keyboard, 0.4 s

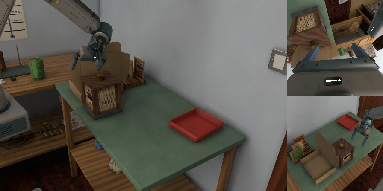R -250 428 1091, -44 80 40, -85 -21 -49, 110. Base. Camera 720, 1 46 89, 100 -3 0

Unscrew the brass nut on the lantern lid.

> d7 f13 w33 k7 q11 l11
